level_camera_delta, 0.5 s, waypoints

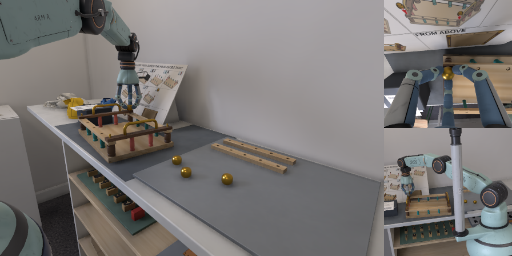R -260 192 919, 0 100 0, 18 0 -98, 21, tips 0 -18 146, 16 9 147, -16 10 146. Base. Camera 284, 1 30 96, 100 -3 0

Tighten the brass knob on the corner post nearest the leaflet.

R500494500500465499501t500498500i502501500m499501500 B500500500
